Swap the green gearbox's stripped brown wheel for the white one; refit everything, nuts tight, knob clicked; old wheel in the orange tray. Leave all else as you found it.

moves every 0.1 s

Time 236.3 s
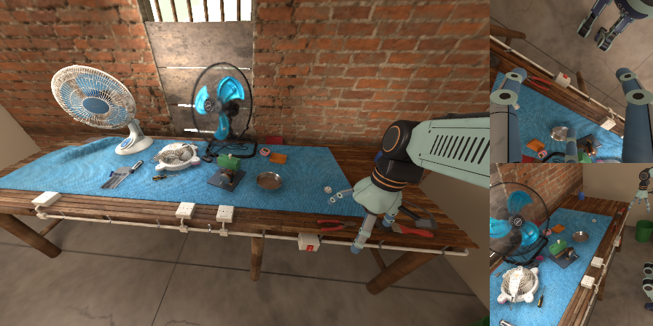C537 R576599319500600500400500502142t500418647i571541647m429541647e550511241

hold
R500498500
R500493500e500493499
R500487500e501486499
R500481500e501481499
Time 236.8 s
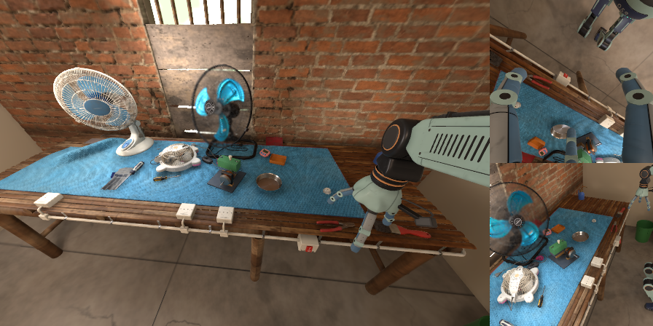C537 R576599320500600500400500502142t500418647i571541647m429541647e550512241

R500477500e500480499
R500474501e500480498
R500477501e500481499
R500480500e500481499
R500481500e500481500
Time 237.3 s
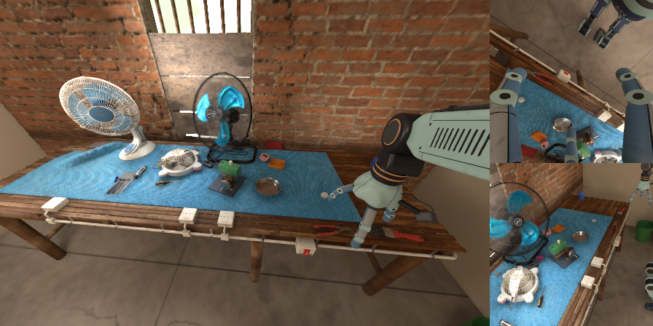C537 R576597321500600501400500502142t500418647i571541647m429541647e550512242

R500481500e500480500
R500479501e500480500
R500480501e500480500
R500481500e500480500
R500480500e500479500
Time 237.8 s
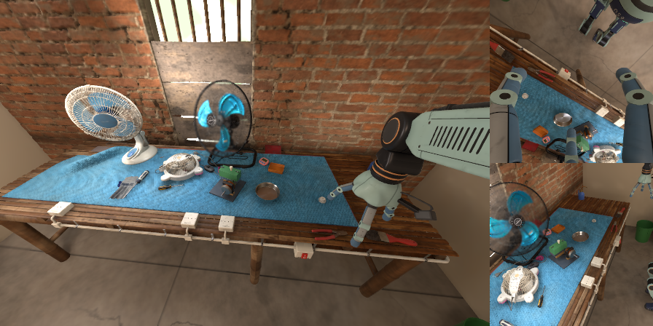C537 R576596321500600500400500502142t500418647i571541647m429541647e551511242

R500480501501500500500e500478500
R500481501e501477500
R500481500e501477501
R500484500499500500500e501477502
R500489499e502480503
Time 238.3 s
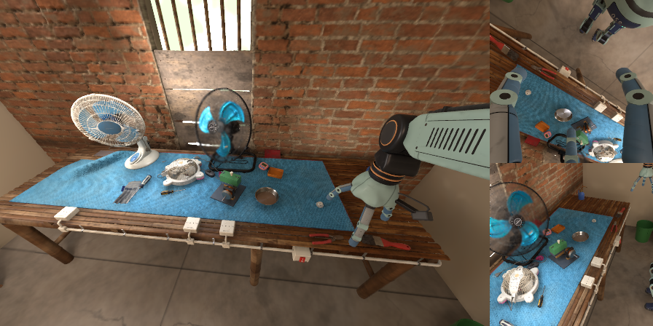C537 R576598322500600501400500502142t500418647i571541647m429541647e551512243

R500498499e501489502
hold
hold
hold
hold
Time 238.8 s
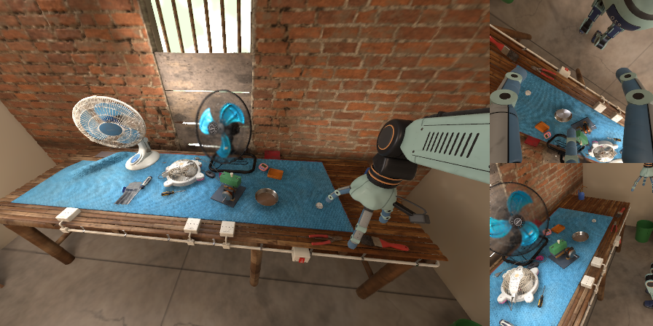C537 R576600322500600501400500502142t500418647i571541647m429541647e551511244

hold
B508500497
B523499491
B538498484
B548497480
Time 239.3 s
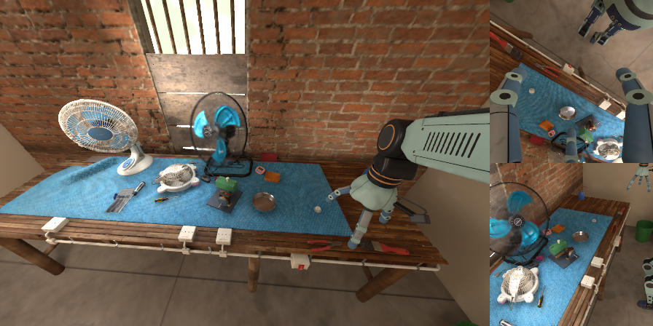C537 R576600322500600501400500502142t500418647i571541647m429541647e551511242

B552496478
B546497481
B535498485
B520499491
hold
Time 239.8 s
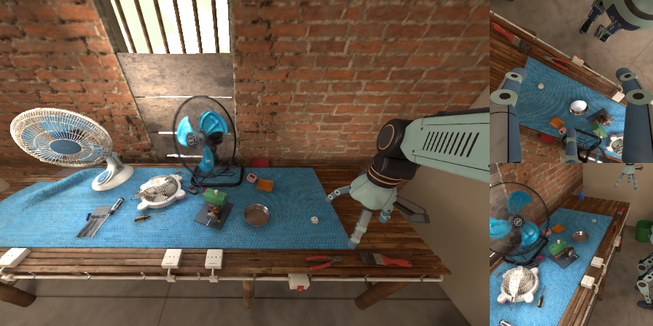C537 R576600322500600500400500502142t500418647i571541647m429541647e551511242

hold
hold
hold
hold
hold
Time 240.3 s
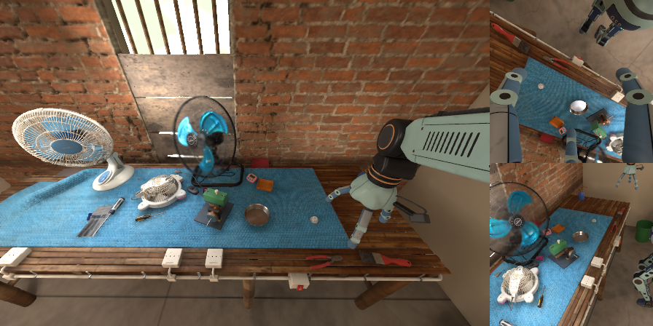C537 R576600322500600501400500502142t500418647i571541647m429541647e551511243

hold
hold
hold
hold
R503508508500502500500t500511500i491495500m509495500
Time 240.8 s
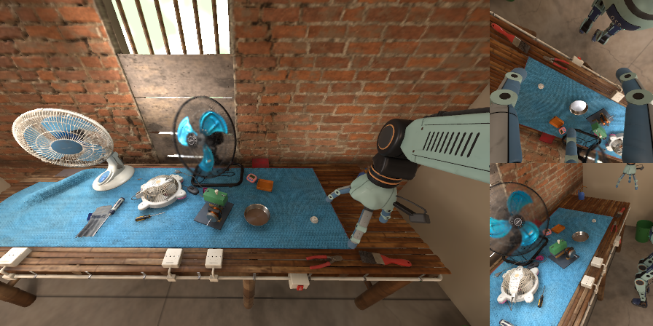C537 R576600323500600501400500502142t500418647i571541647m429541647e551511244

R506517518500505500500t500512500i490494500m510494500
R509526528500508500500t500511500i491495500m509495500
R511531534500510500500t500507499i491495499m509495499
R512534536500511500500t500506500i491495500m509495500
R513535536501511500500t500505500i491495500m509495500
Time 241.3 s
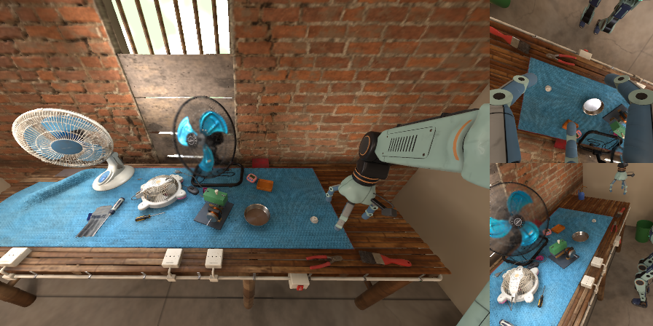C537 R582616339500600500402500519111t500435647i554531647m446531647e557515263

R513536537501511500500t500506500i490494500m510494500
R513535537501511499500t500507500i490494500m510494500
R513535537501511499500t500508500i490494500m510494500
R512534536501511500500t500508500i490494500m510494500
R512535537501511500500t500508500i490494500m510494500
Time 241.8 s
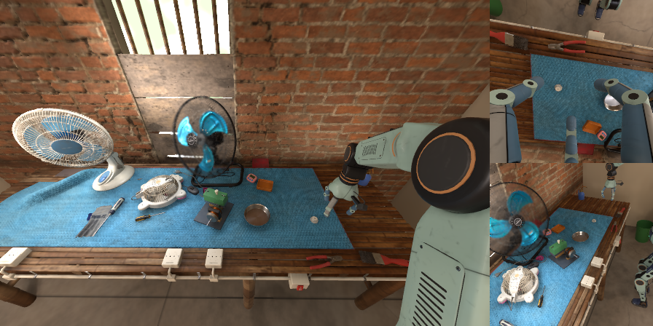C537 R589635359500600499408500539082t500446647i540523647m460523647e565527287

R512535537501511500500t500508500i489494500m510494500
R513536537501511499500t500508500i489494500m511494500
R513536537501511499500t500511500i489494500m511494500
R512537536501511500500t500512500i489494500m511494500
R511538533501510500500t500512500i495497500m505497500
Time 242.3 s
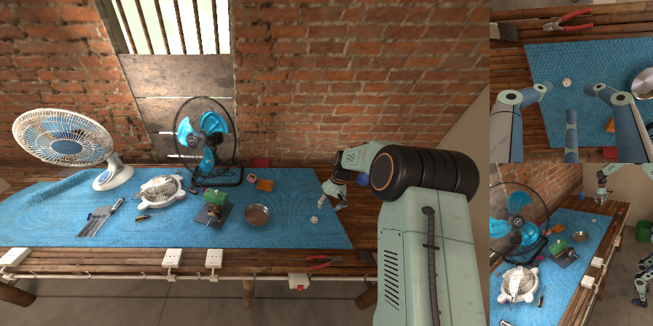C537 R595655380500600499418500558048t500461647i525514647m475514647e572547308

R510541529501509499500t500512500i496497500m504497500
R509544526501508499500t500510500i499499500m501499500
R507547521501506500500t500510497i485491494m515491494
R506549517501505500500t500505500i499500500m501500500
R504549512501504500500t500510497i488493495m512493495
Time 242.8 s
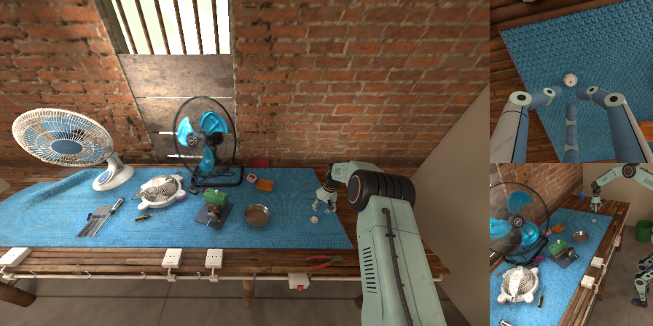C537 R600680392500600499426501567026t500475646i517510645m483510645e576572321

R502545508t500500501i506504502m494504502
R501536504501501499500
R501524502
R500512500
R500503500
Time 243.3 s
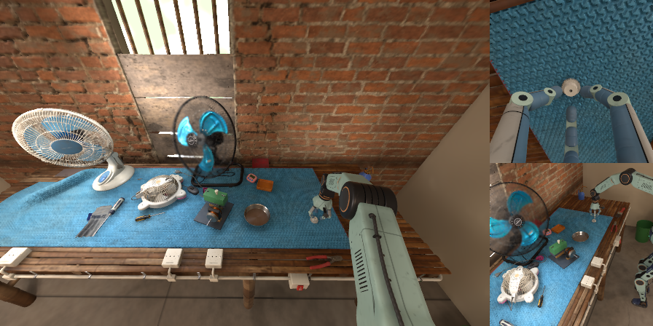C537 R600694393500600499427501568033t500475646i521512646m479512646e578585324

hold
hold
R502506504
R503512507
R502517505500501501500
R501517502
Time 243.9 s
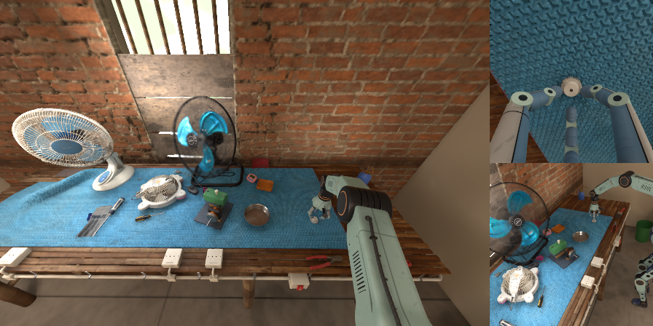C537 R601698395500600500427500569034t500475646i521513646m478513646e578591325

R500516500501500500500
R500514500
R500508500
hold
hold
Rt500504500i496498500m504498500
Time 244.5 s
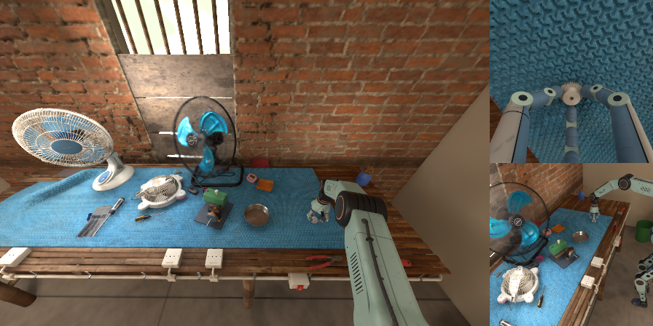C537 R601704395500600500428500569034t500475646i521513646m478513646e579596326

hold
Rt500504500i496498500m504498500
Rt500504500i496497500m504498500
Rt500504500i496497500m504498500
Rt500499500i501500500m504497500
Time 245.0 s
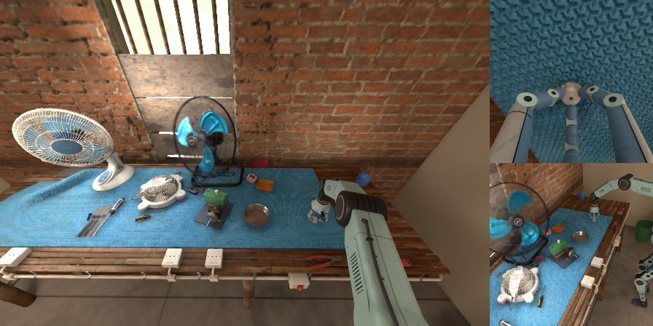C537 R601704396500600500428500569024t500480647i517510647m483510647e579596326

Rt500504498i494497497m505497497
Rt500509496i488493494m511493494
Rt500510496m510494494
hold
hold
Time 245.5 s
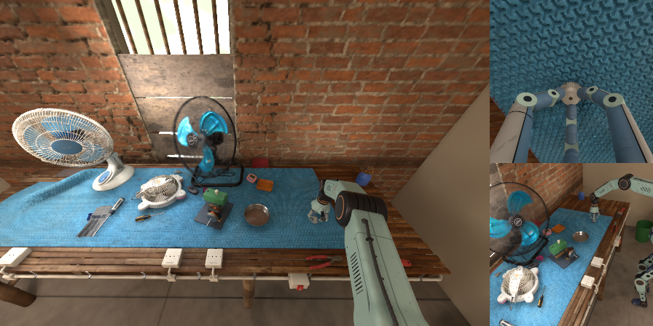C537 R601704395500600500428500569022t500481646i516509646m484509646e579596326

R500490500
R500478499
R503467495
R506460489
R510459481t500509496i489494494m511494494
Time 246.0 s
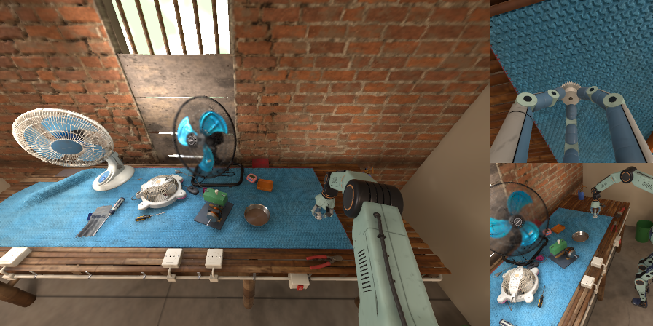C537 R603689392500600501428499569022t500481646i516509646m484509646e579583323

R513463475t500511495i487493493m512493493
R515467470t500512495i485492492m514492493
R517469468t500512494m514491492
R517471468
R515475472i485491491
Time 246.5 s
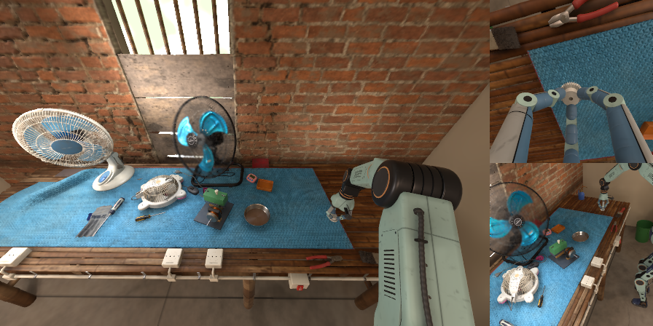C537 R610673377500600501428499569021t500481646i516510646m484509646e582560313

R511481479
R507488486
R503494493t500510496i488493494m512493494
R501498498t500508497i491494496m510494496
R501500500499500500500
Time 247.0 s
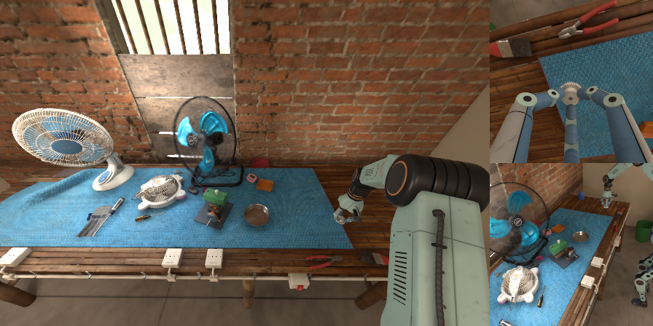C537 R614667370500600500427500569022t500481646i516509646m484509646e583553308

Rm510494495
R500500500i490494495
hold
B500501500
B500504500
